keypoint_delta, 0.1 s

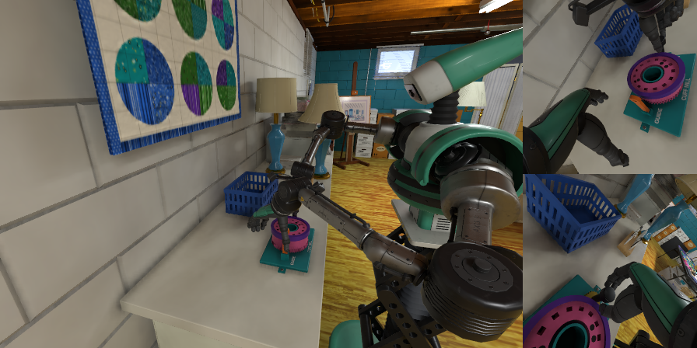R 127 440 824, 2 100 1, 8 -1 100, 33, tips 15 22 125, 23 70 125, 6 71 126, -10 42 60, -21 39 55. L 30 414 600, -1 100 -1, 56 -1 -83, 96, tips 15 17 120, 21 -111 122, 4 -112 123, -12 -112 118, -28 -109 99. Base. Camera 548, 0 34 94, 100 1 0

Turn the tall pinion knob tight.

R502499503513500493480501500t500500500i500501500m500500500r500499505l500500501 L500500500t500500500m501500500r500500500l500500500 B500500500
